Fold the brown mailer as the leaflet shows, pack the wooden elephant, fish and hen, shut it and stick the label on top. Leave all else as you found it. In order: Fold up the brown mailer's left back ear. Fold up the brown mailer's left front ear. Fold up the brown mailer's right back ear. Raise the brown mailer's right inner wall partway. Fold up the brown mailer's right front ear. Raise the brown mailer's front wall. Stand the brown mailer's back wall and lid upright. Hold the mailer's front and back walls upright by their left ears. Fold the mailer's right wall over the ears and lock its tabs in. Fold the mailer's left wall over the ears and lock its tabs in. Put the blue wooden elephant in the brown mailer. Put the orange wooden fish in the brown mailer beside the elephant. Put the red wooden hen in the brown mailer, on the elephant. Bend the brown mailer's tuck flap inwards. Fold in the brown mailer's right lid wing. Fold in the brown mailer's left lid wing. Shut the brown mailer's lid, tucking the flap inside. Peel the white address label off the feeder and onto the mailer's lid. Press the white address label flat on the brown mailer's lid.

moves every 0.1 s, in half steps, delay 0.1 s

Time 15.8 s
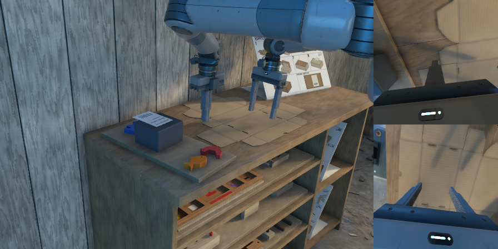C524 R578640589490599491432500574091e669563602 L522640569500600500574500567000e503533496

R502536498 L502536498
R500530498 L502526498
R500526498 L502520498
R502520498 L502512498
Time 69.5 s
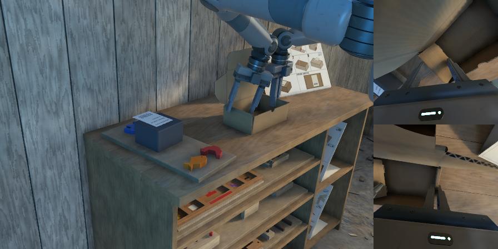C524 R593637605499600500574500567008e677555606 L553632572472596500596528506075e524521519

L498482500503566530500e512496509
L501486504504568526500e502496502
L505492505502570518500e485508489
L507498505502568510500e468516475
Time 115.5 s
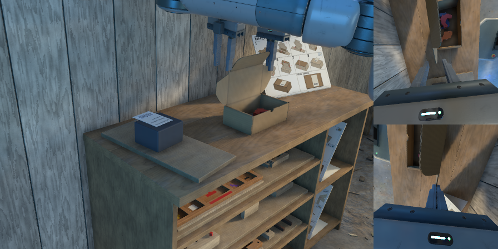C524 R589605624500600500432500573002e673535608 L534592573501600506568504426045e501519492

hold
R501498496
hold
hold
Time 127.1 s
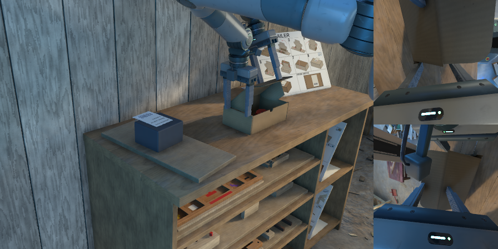C524 R581604581530589467440545566072e645531599 L551629565507600506568500426084e507516500

hold
R498526500508500506500 L501518496498500502500
R495552503516502515514
R489566513523502521500
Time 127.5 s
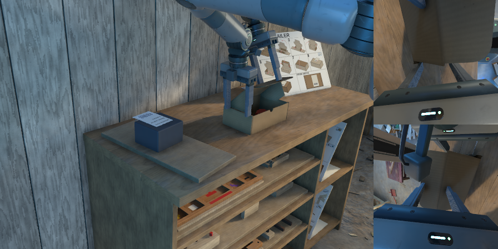C524 R581606581529591469439542567072e645531599 L551629565507600507568500426084e506517500

R482564520529500526512
R479556525536500533500
R479546525544500539472
R482538520547500543500e552488521
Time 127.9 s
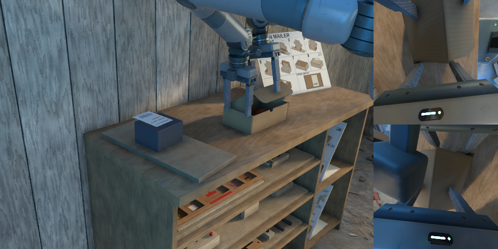C524 R578617584513598488434518573073e652533602 L551629565507600506568500426084e507517500

R489530513542500540500
R494520508527500529500
hold
hold
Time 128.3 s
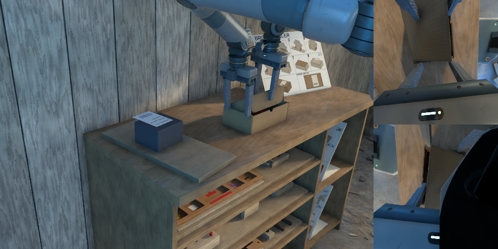C524 R576620586496600505433494574062e658532604 L551629565507600506568500426084e507517500

hold
R498502502502500502500
hold
R498500502
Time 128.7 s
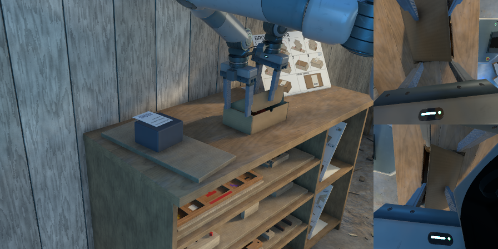C524 R576621586495600506433492574062e659532605 L551629565507600506568500426084e507517500

R500502502502500502500
R507508494508500506500
R515516484513500511504
R523528474505500505500
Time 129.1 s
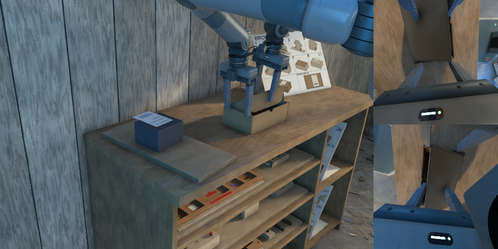C524 R577621585493599509433489574065e659532605 L551629565507600506568500426084e507517500

R526538471493500495513
R525544474482500484500
R518544481477500481500
R510530490482500484500
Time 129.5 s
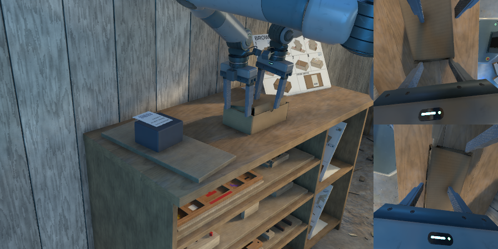C524 R580627582494600506433491574081e661535605 L551629565507600506567500426084e507517500

hold
R505508495
hold
hold
R506470499e500478502 L495476495
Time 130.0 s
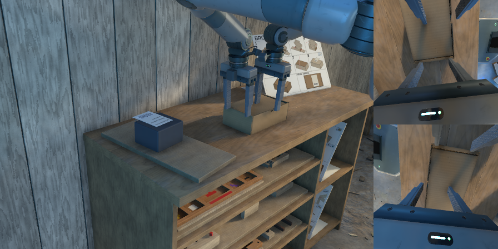C524 R580629581499600501433498574081e659537605 L551629565507600506567500426084e507517500

R510436508497500497479 L485438495499496504494e497458486
R518418535 L466422493499482515500e506434492
R532424558500500498465 L446428490498466529493e513438501
R545446582 L427456486497452540500e515472513
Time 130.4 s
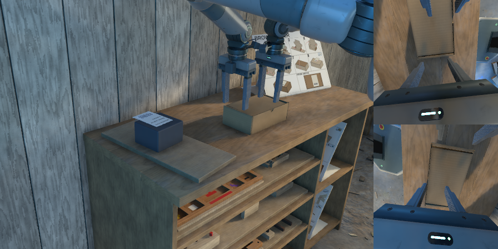C524 R582619586500600501433500574040e663530606 L546620565500600506573504432071e507509498

R549464598500500500480 L413474489496444546493e517492521
R551472605 L402484492495442548500e521502528
R551476607500500500480 L397488489495440548493e516518527
R553476607 L396488487497440548500e522520534
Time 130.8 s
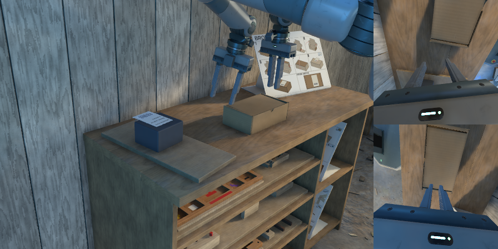C524 R590614602500600500433500574000e673527608 L531616563474597499587523457057e509508501

R549476600 L398486484497440550493e525524537
R537482572 L396486487497440550500e523540538
R521490540 L396488487495440550493e528546543
R507496515 L396490485495440548500
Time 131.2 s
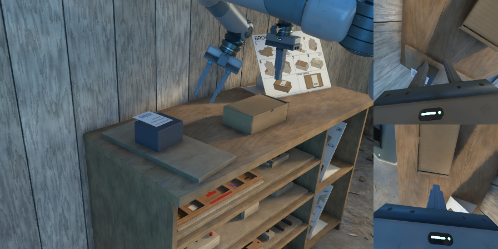C524 R596611614500600500433500574000e679526609 L517615562455588487589543482043e511510505

L396490485495442548497
L400494484495442550500
L404498483495442550500
L408504484497442550500
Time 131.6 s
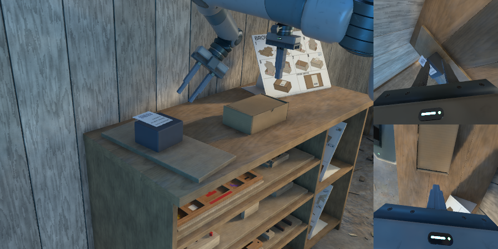C524 R597611616500600500433500574000e680525609 L500614560441574467576565508040e517517512

L414508485497442548500
L425512486496446546500
L438512488497452542500
L443514482498458537500
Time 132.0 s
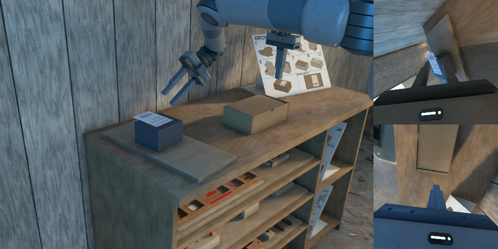C524 R597611616500600500433500574000e680525609 L486615558438557445551582527040e525530520

L438522469498468529500e554616521
L435526457499476521500e536610504
L450522462499486513500
hold
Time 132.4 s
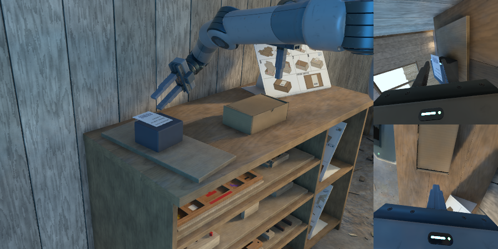C524 R597611616500600500433500574000e680525609 L476619554442547433532588534040e533547524

hold
hold
hold
hold
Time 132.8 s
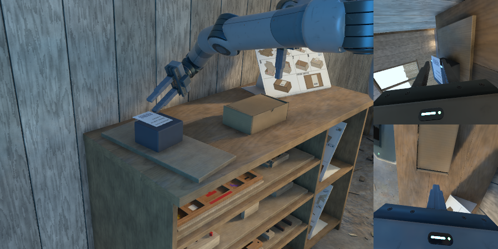C524 R597611616500600500433500574000e680525609 L474620553442545432530589534040e534552523

hold
hold
R499496496 L500498492
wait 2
R499498496
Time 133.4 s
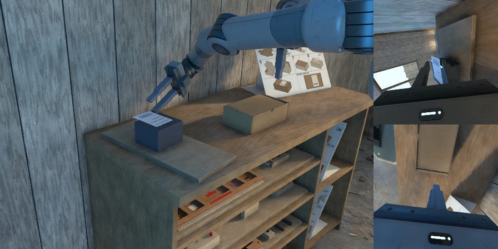C524 R597611616500600500433500574000e680525609 L474620552442545432530589534040e533551523

hold
hold
L493504489
L484510485
L478516476
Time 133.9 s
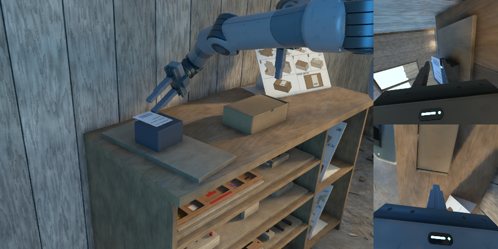C524 R597611615500600500433500574000e680525609 L473621552442545433530589534040e533551523

L477518472
L482514473
L487510478
hold
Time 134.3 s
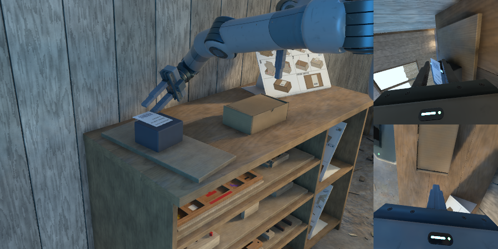C524 R597611615500600500433500574000e680525609 L469624548442545432530589534040e531553521

hold
hold
L503496493500502500460
hold
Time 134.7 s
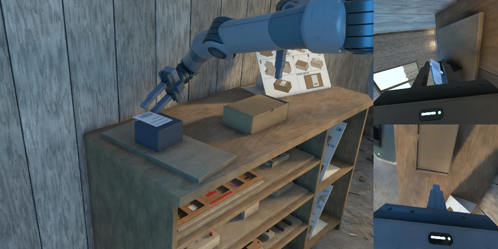C524 R597611615500600500433500574000e680525609 L469624548442545433530589534038e530553520

hold
L501498496
hold
hold
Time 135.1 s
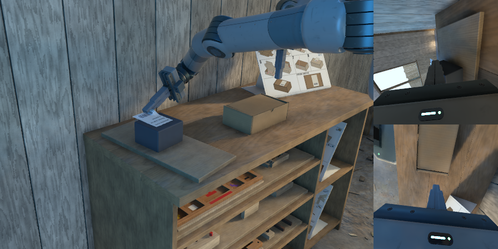C524 R597611615500600500433500574000e680525609 L469624548442545433530589534000e530553520

hold
L501478496
L503454495
L504418501
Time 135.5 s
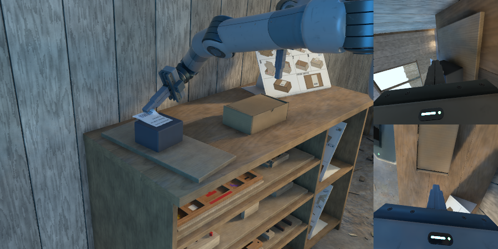C524 R597611616500600500433500574000e680525609 L469623548442545432530589534000e529553520

L506396509502504500500
L510408516505518495500e462404486
L513434522508534490500e452402470
L518460527509548486500e447408459
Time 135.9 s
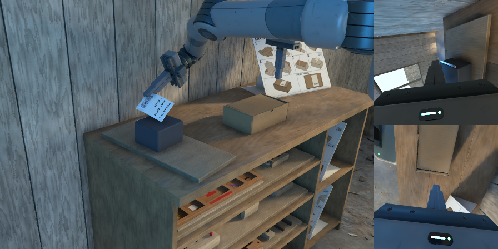C524 R597611615500600500433500574000e680525609 L470608551437548439534588533000e520535516

L524476535512560481500e448416452
L531484544512566479500
L536488549511570477500
L545490553509572477500
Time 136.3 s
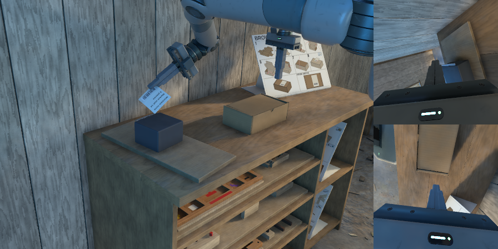C524 R597611615500600500433500574000e680525609 L473605556426556462551583525000e514524510

L553490553505572478500e456472440
L560490554503574479500
L563490553502574481500
L567492550502574483500
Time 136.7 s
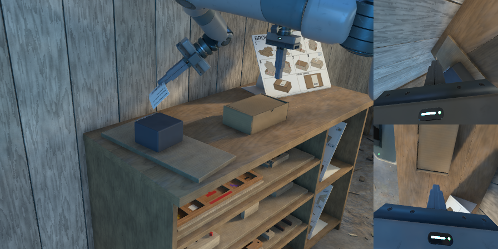C524 R597611615500600500433500574000e680525609 L483604566426567499567574499000e505516498

L573494549501576485500
L579494548500576490500e479478460
L584494544498576492500e481480463
L587496542497576495500e485484469
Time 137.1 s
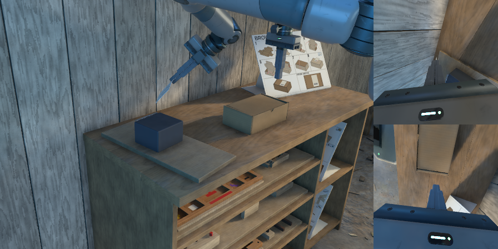C524 R597611615500600500433500574000e680525609 L494603574436572528565570471000e501512491

L589498539499578496500e485490469
L592500536502578500500e482500467
L596500534507578503500e474530459
L600502533509576504500e472540457
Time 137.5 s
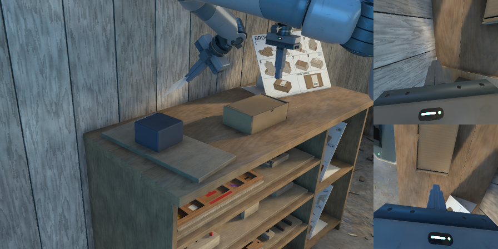C524 R597611615500600500433500574000e680525609 L507603580451572549551569448000e499511487

L601502530512576506500e475542461
L605504527514576507500e480534468
L610504522518576506500e483538469
L613506517521574503500e479544464
